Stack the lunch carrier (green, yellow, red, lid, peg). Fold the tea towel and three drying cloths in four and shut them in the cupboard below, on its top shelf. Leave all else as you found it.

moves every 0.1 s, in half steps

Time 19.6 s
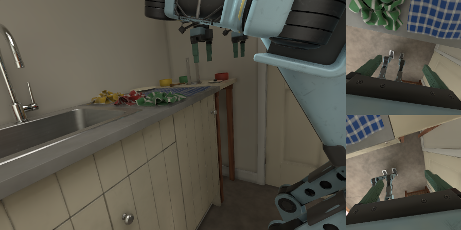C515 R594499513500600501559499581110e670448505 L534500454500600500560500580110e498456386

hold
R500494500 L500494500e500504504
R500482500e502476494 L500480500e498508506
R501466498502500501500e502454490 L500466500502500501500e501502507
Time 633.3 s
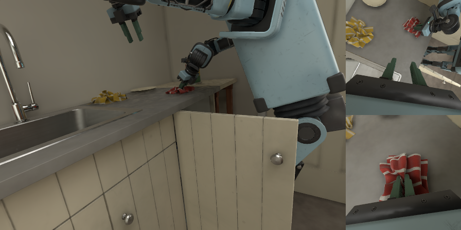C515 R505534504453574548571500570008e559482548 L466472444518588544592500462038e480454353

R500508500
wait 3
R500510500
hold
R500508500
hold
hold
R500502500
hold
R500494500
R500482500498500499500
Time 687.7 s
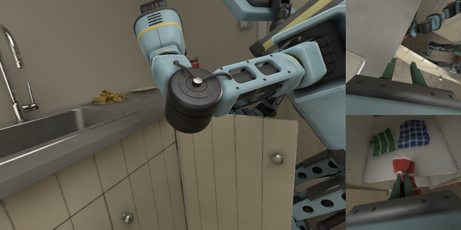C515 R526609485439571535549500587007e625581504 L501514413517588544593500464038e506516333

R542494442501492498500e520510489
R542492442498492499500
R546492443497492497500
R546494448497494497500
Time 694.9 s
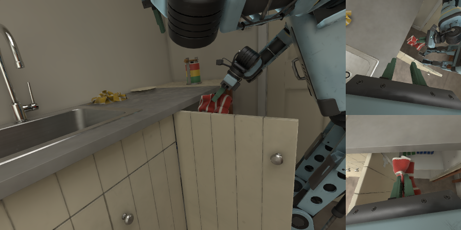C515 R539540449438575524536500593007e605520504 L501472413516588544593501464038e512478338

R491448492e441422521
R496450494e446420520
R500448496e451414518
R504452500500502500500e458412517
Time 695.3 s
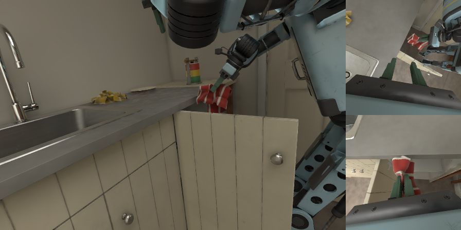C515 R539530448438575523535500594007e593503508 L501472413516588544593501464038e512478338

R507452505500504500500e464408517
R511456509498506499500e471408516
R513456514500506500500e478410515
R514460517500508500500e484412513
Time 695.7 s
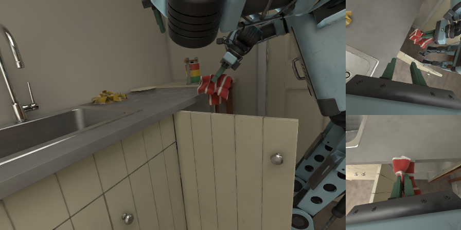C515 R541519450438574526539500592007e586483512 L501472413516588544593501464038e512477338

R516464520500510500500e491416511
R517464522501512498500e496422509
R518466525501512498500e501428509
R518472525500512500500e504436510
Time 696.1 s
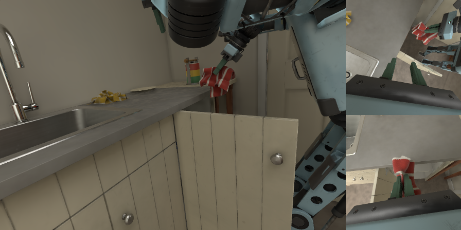C515 R545512455441574532547500588007e585465514 L501472413516588544593500464038e512477338

R516474524500512500500e506442507
R513476521500510500500e507448505
R512482518500508500500e507460503
R509484515500508500500e507468505
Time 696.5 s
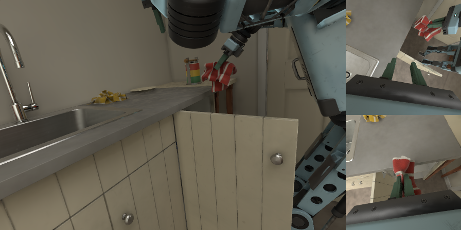C515 R548507459443574536553500585007e587454515 L501472413516588544593501464038e512478338

R507488509e506478502
R504494506501502498500e504488502
R501498503501502498500e501494503
R500500500
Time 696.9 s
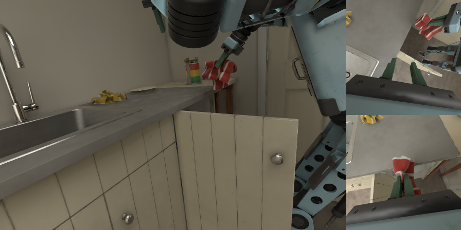C515 R549506461445575537555500583007e587451516 L501472413516588544593501464038e512477338

hold
hold
hold
hold
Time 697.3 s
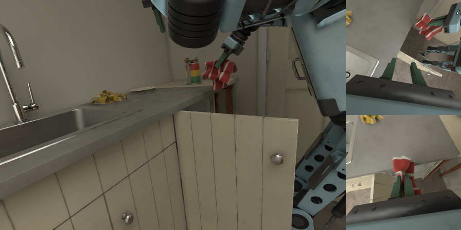C515 R549506461445574537555500583007e587451515 L501472413516588544593501464038e512477338

hold
L501502503
L501506507498502499500e499496502
L503510514497506501500e498490506
L502514520497508503500e497484503
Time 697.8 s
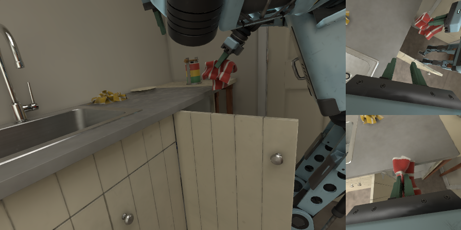C515 R549506460445574537555499583007e587451515 L501474415517589542592501462038e511477338

L502520525494510504500e496482505
L502526525493512506500e495480507
R500498500499500502500 L503530528493512506500e495476507
L502536527491512505500e495474507
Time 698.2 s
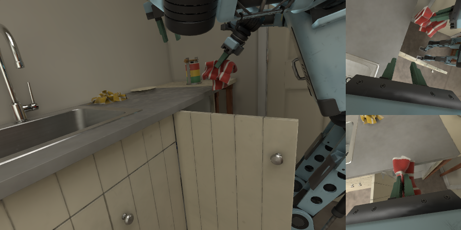C515 R549506460444574537555500583007e587451515 L502480421517592535589501454038e510472339

L499536523491512507500e497472507
L496540520491512507500e498472506
L496544516489512506500e498472506
L493546510490510504500e498476504
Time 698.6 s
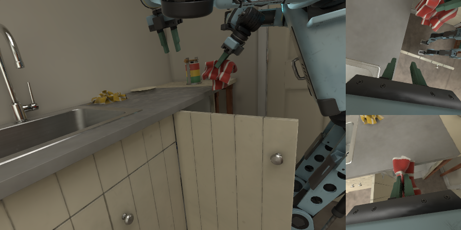C515 R549506460444574537555500583007e587451515 L501489425516595526584501445038e510466341

L491540505491510505500e499476502
L491538501491508505500e500476500
L490536498491506505500e500480500
L489530495494504504500e500482500
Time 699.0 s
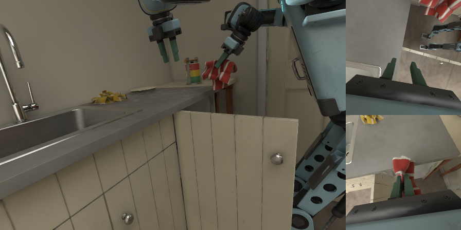C515 R549506460444574537555500583007e587451515 L499498425514597519580500441038e509461341

L491524496496504505500e501486498
L493516495497502503500e500490500
L496508498497502501500e500494500
hold
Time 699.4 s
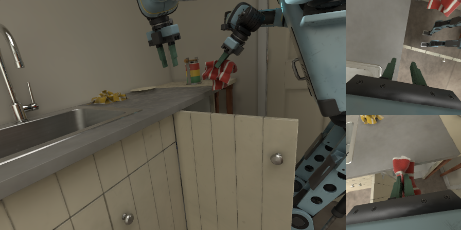C515 R549506460444574537555500583007e587451515 L498501424513598516579500439038e509459341

hold
hold
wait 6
B507499499
B520498498
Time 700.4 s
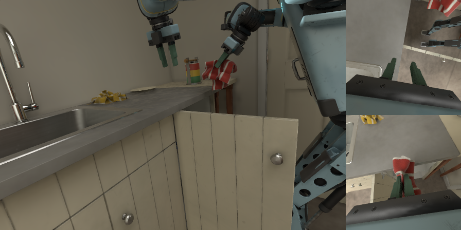C515 R549506461444574537555500583007e587451516 L498500425513598517579500439038e509459342

B535497497
L491506507 B548497495
B556496494
B557495494
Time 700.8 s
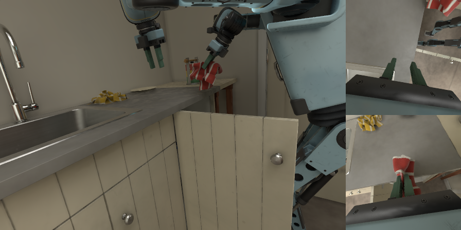C515 R533506473445574538557500582007e572451528 L482501438513598516578500438038e492459355

B554495495
B547496496
B536497497
B522499498
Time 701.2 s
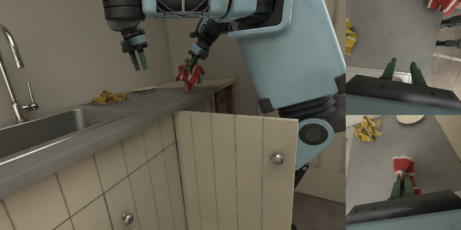C515 R517506488445574538558500582007e557451541 L465501453513598516578499437038e475459369

hold
hold
hold
hold
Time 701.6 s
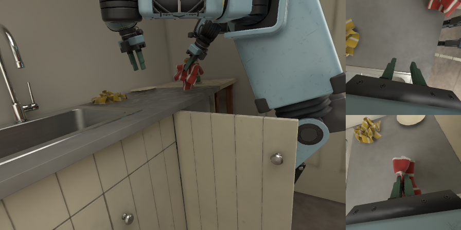C515 R516506488445574539558500582007e556451542 L464500453513598516577500437038e473459370

hold
hold
hold
hold
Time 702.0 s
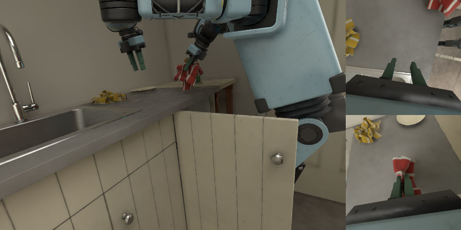C515 R516506488445574539558500582007e556451542 L464501454513598516577500437038e473459370

hold
hold
R495502502e501492498 L502502501
R492506503e502482496 L506502502
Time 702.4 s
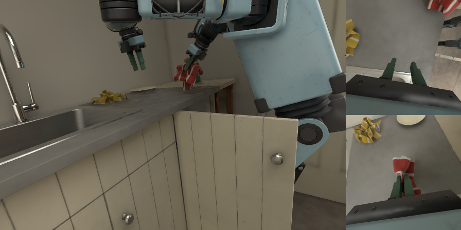C515 R515506488445574539558500582007e556451542 L464501454513598516577500437038e473459370

R482512507e502482496 L510504507500498500500
R471518512e501494498 L513508510
R465522516500502500500e500508504 L517512512500498500500
R469524517e500514504 L520512515500496500500
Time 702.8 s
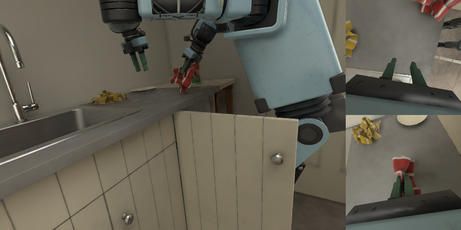C515 R510510491445574539558500581007e556449542 L467502456513598516578500438038e473459371

R483524519e503514508 L521512518
R497520518500502500500e506510511 L520510519
R505520519 L520510519
R509520519500502500500 L520512519
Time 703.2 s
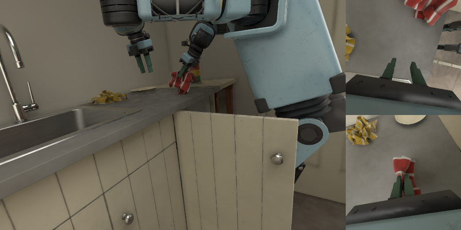C515 R508514495446574540559500581007e557452544 L471505460513598516579500439038e472460374

R514520519 L522514520
R513518521500502500500 L519510521
R513518521 L519510521
R513518521500502500500 L519512521
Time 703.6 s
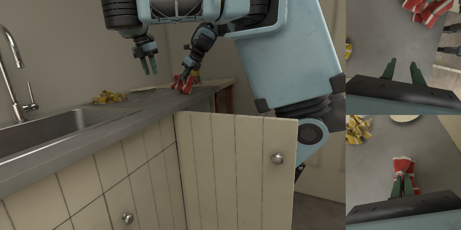C515 R510519499447574541560500580007e559454548 L475507464513598516579500439038e471461378

R516516520500502500500 L518512519
R517514520 L517512516
R517512522e516500518 L517512516
R517512522e518498519 L517512516
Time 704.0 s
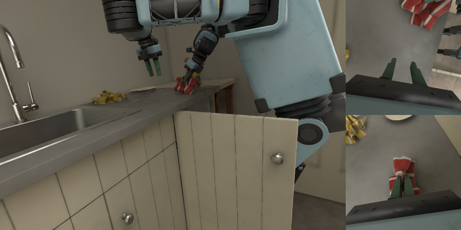C515 R514522504447574541561500579007e563456551 L479510468513598516579500439038e471463382

R517510522e518500519 L517510516
R519512521 L514510517
R517512520 L513512514
R513510516e520520519 L513510514
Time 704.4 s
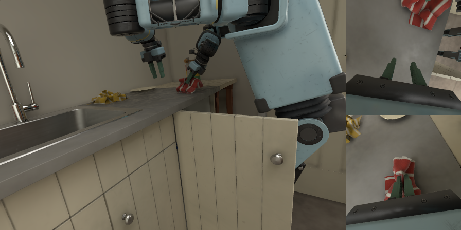C515 R518524509447574541561500579007e567457555 L483512472513598516579500439038e471464386

R509514510 L511510511
R504516506 L508508508
R499518502 L505506504
R498518499 L503504503
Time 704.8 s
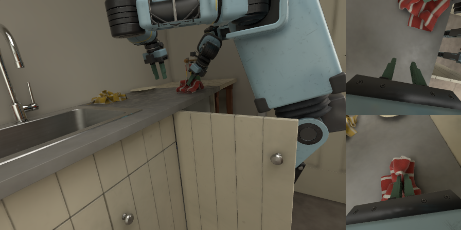C515 R519527510447574541561500579007e568461557 L484514473513598516579500439038e471464387

R499516497 L502506505
R499516497 L504506506
R499516497 L505506504
R499514497 L503504503
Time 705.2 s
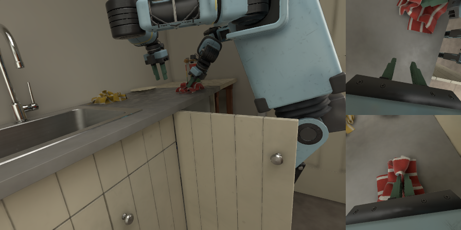C515 R518531510447574541561500579007e567463556 L485515474513598516579500439038e471465389

R498508499 L501502503
R498504499
R500502500 L500502500
hold
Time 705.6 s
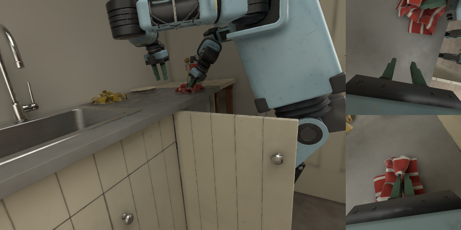C515 R518533509447574541561500579007e567464556 L485516475513598516579500439038e471465389

hold
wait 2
R500500500500500500503
hold
R500500500500500500511
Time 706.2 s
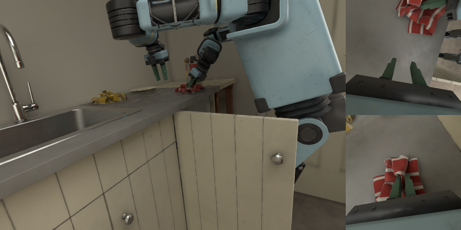C515 R518533510447574541561500579010e567464556 L485516475513598516579500439038e471465389

R500498500
R500496500500500500510
R501490498
R503482497500500500506e498484499
